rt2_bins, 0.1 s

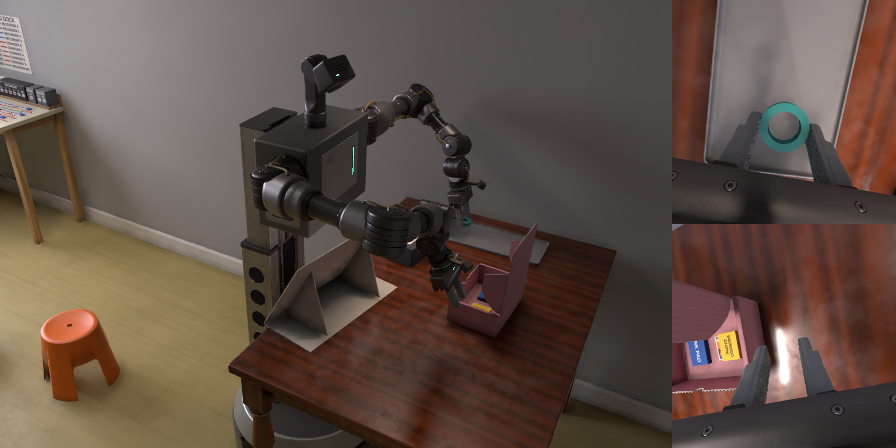R 548 -62 161, 38 18 -91, -3 -98 -21, 30. L 363 550 64, 26 -2 -97, -7 -100 0, 47. Base. Camera 921 -1431 1184, -42 76 -50, 87 49 1

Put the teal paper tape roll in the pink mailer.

0 128 128 128 128 128 128 185 130 125 144 128 128 128 156 128 128 128
